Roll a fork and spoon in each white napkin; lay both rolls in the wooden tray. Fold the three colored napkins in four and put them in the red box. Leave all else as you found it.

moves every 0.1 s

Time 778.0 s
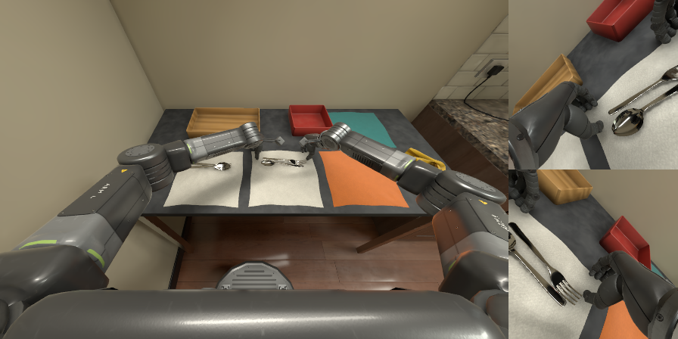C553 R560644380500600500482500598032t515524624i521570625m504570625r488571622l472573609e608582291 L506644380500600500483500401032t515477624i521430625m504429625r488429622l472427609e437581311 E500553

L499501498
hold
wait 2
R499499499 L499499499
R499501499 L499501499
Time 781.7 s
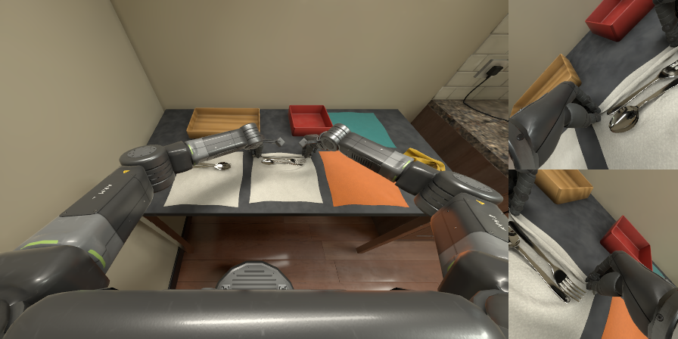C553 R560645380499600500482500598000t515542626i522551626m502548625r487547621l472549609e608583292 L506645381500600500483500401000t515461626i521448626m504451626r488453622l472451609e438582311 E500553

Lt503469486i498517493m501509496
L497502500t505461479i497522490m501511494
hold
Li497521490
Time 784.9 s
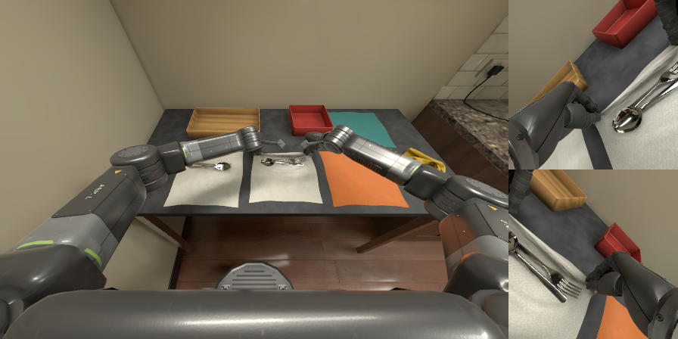C553 R560640379500599510482490598000t515542626i522551626m502548625r487547621l472549609e612582288 L506640379500599511483510402000t516460625i521449626m508451626r488453622l472451609e434581310 E500553

R500490497506500500500 L499491497506500500500
R500490496507500500500 L498491496506500500500
R500490496507500500500 L498490495507500500500
R499490495507500500500 L498490495507500499500
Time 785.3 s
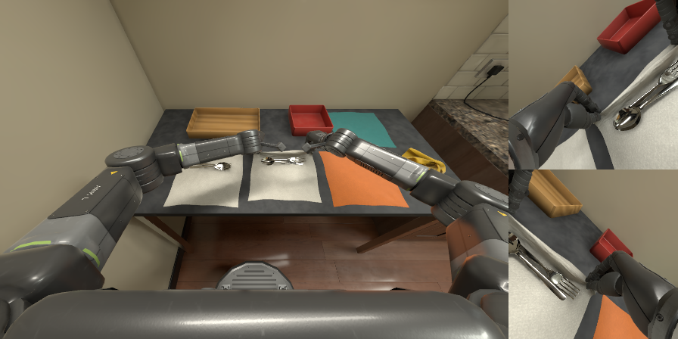C553 R560636379500598519482481597000t515542626i522551626m502548625r487547621l472549609e614583285 L506636378500598519483519403000t516460625i521449626m508451626r488453622l472451609e431581309 E500553

R499491495506500500500 L498491496507500499500
R500492495506500500500 L499493496506500500500
R500492496505500500500 L499493496505500500500
R500493496505500500500 L499494496504500500500
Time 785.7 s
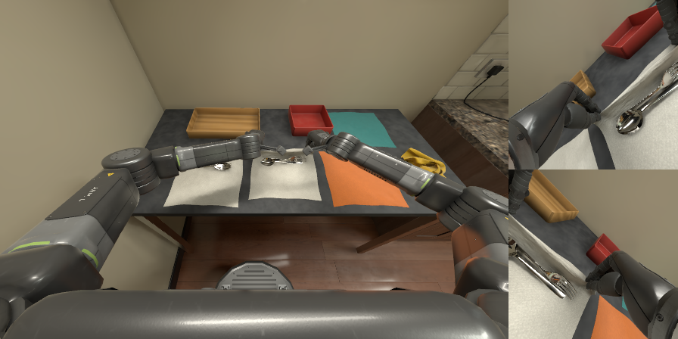C553 R561634377499596526482474595000t515542626i522551626m502548625r487547621l472549609e616584282 L505633378500596527483526405000t516460625i521449626m508451626r488453622l472451609e429582309 E500553

R499494496505500499500 L498494496504500500500e497498500
R499495496504500499500 L498495496504500500500e497498500
R499496497 L498496497503500500500
R500498498501500500500
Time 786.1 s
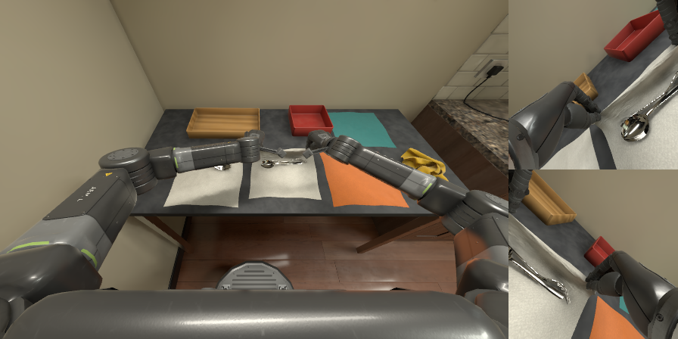C553 R561632377500595531482470594000t515542626i522551626m502548625r487547621l472549609e617584280 L505632377500595531483530406000t516460625i521449626m508451626r488453622l472451609e428582309 E500553

hold
hold
R499498500
R499498498501500500500 L499498498501500500500
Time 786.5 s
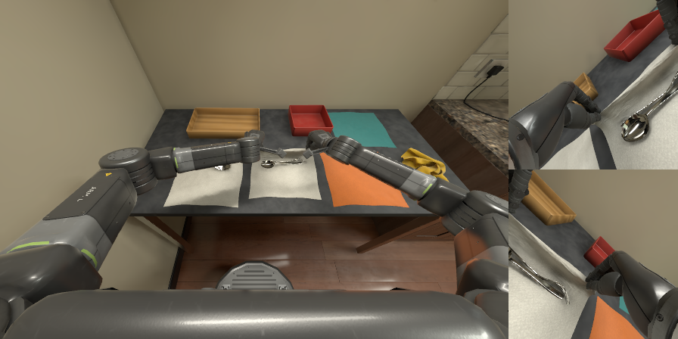C553 R561632377500595531482469594000t515542626i522551626m502548625r487547621l472549609e617584280 L505632377500595531483530406000t516460625i521449626m508451626r488453622l472451609e428582309 E500553

R499498496502500500500 L499498496502500500500
R499499493503500500500 L499499493503500500500
R499499492504500500500 L499499492504500500500
R499499491505500500500 L499499491505500500500
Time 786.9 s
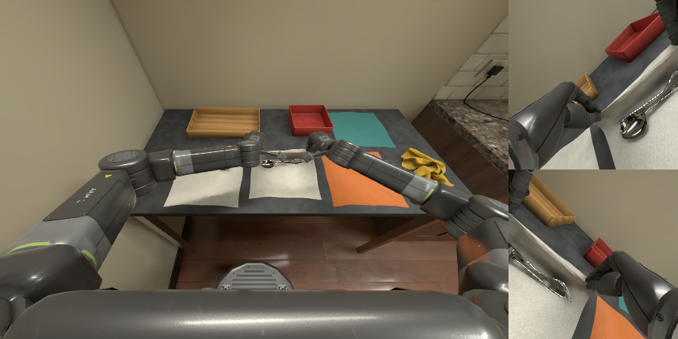C553 R560632375500594535482465592000t515542626i522551626m502548625r487547621l472549609e618585278 L505632375500594535483534408000t516460625i521449626m508451625r488453622l472451609e427583308 E500553

R500499491505500500500 L499500491505500500500
R499500490505500500500 L499500490505500500500
R499500490506500500500 L499500491506500500500
R499500490506500500500 L499499490506500500500
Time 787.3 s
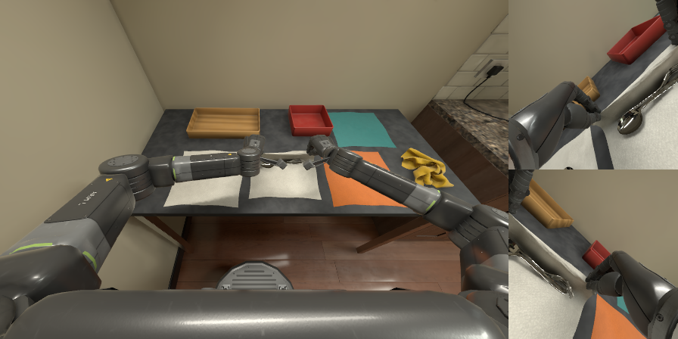C553 R560632371500591542482459589000t515542626i522551626m502548625r487547621l472549609e620588274 L505632372500591542483541410000t516460625i521449626m508452625r488453622l472451609e426585307 E500553

R499499490506500500500e504503490 L499500490506500500500
R499499489506500500500 L499500489506500500500
R499500489506500500500 L499501489506500500500
R499502490506500500500 L500502489506500500500
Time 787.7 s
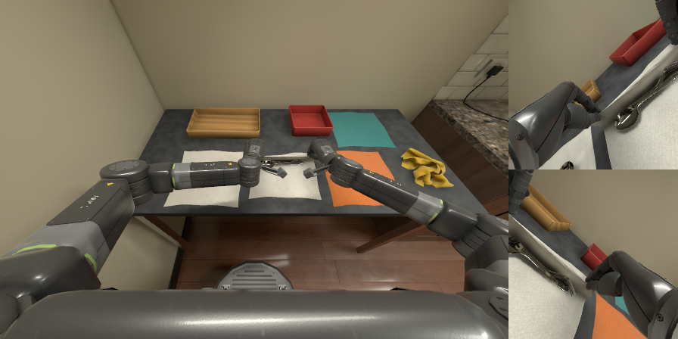C553 R560633368500587549482452586000t515542626i522551626m502548625r487547621l472549609e621590269 L506633368500587549483548414000t516460625i521449626m508452625r488453622l472451609e425588305 E500553

R499503491505500500500 L499502491505500500500e499504498
R500503491505500500500 L499503491505500500500
R499504492504500500500 L499504492505500500500
R499504492504500500500 L499505492504500500500
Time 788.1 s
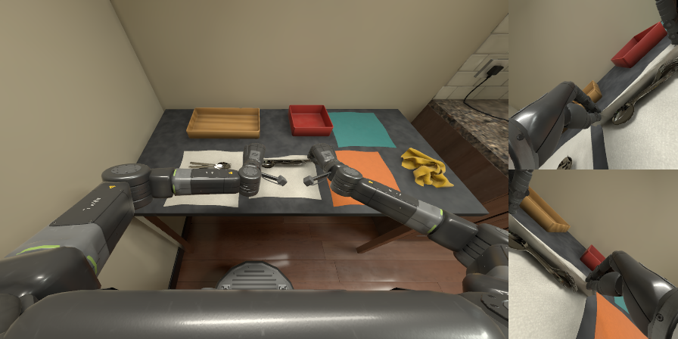C553 R561634366499584554482447583000t515542626i522551626m502548625r487547621l472549609e622592265 L506634366500584554483553417000t516460625i521449626m508452625r488453622l472451609e424590304 E500553

R499504493504500500500 L499505493504500500500
R499504494504500500500 L499505494503500500500
R499504495504500500500 L499505495503500500500
R499503496 L499503496
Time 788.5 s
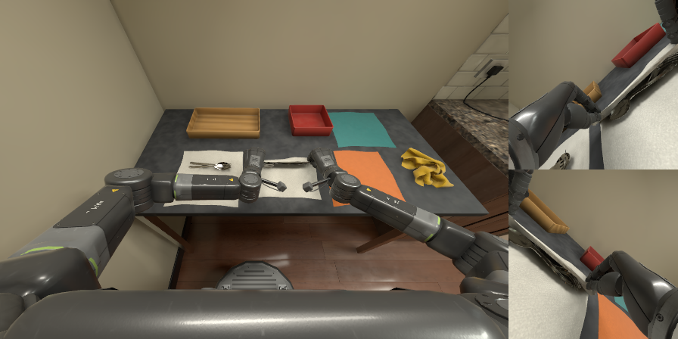C553 R560636364499581559482442580000t515542626i522551626m502548625r487547621l472549609e621595262 L506636364499581558483557420000t516461625i521449626m508452625r488453622l472451609e425593302 E500553

hold
L499499499501500499500
R500499499
hold
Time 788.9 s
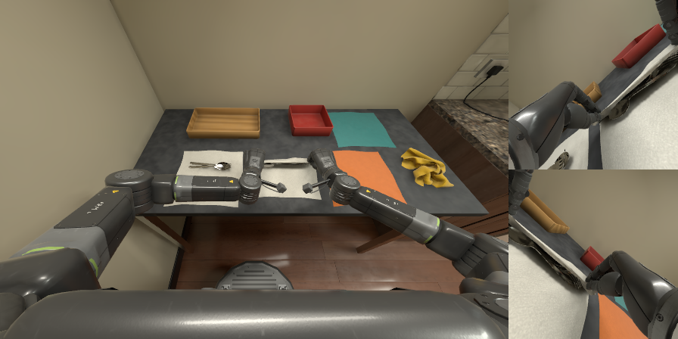C553 R561636363499581559482442580000t515542626i522551626m502548625r487547621l472549609e621596262 L506636363500581559483558420000t516461625i521449626m508452625r488453622l472451609e425594302 E500553

hold
R499499497 L499500497
R499500496 L499500495
R499501495 L499501494
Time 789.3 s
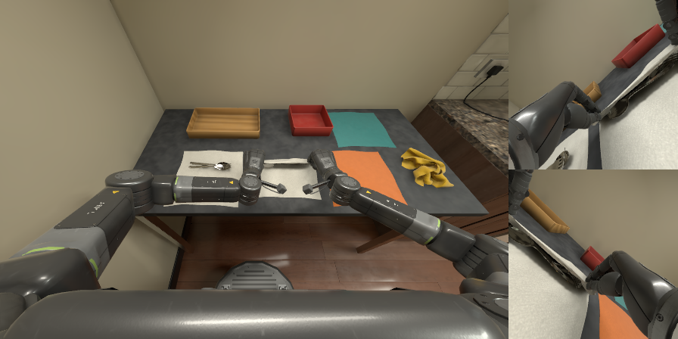C553 R560637362499581559482442580000t515542626i522551626m502548625r487547621l472549609e621596261 L506637363500581559483558420000t516461625i521449626m508452625r488453622l472451609e425594302 E500553

R499502494 L499502493
R499503493 L500503493
R499503493 L500503492
R499503493 L500503492
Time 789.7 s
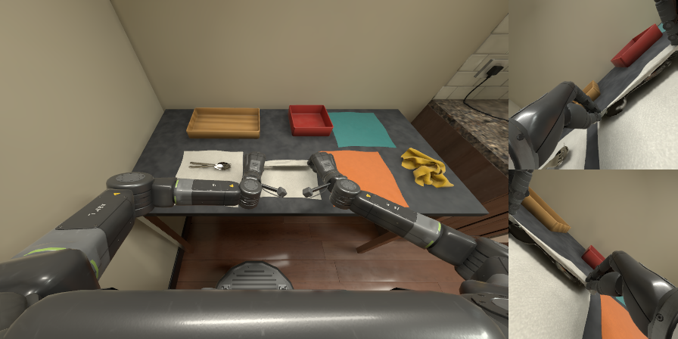C553 R561638360499581559482442580000t515542626i522551626m502548625r487547621l472549609e622596260 L506638360500581559483558420000t516461625i521449626m508452625r488453622l472451609e425595301 E500553

R499504493 L499504492e501501500
R498505493499500500500 L499505493499500500500
R499504494 L499505494498500500500
R499504495498500500500 L499504494498500500500
